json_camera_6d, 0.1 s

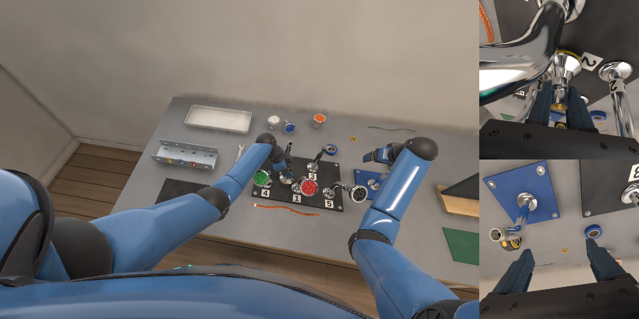R 540 5 799, 13 14 98, -97 -18 16, 80. L 217 54 903, 54 52 67, 4 -80 59, 25. Base. Camera 868, 0 -55 -84
{"right": {"position": [0.540, 0.005, 0.799], "rotation": [-0.198, 0.973, -0.117, -0.971, -0.178, 0.156], "gripper": 0.080}, "left": {"position": [0.217, 0.054, 0.903], "rotation": [-0.842, 0.294, 0.452, 0.038, -0.804, 0.594], "gripper": 0.025}, "base": [0.000, 0.000, 0.000]}

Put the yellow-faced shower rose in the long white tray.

{"right": {"position": [0.540, 0.005, 0.798], "rotation": [-0.197, 0.973, -0.116, -0.971, -0.178, 0.157], "gripper": 0.080}, "left": {"position": [0.208, 0.048, 0.885], "rotation": [-0.841, 0.295, 0.453, 0.037, -0.804, 0.593], "gripper": 0.014}, "base": [0.000, 0.000, 0.000]}
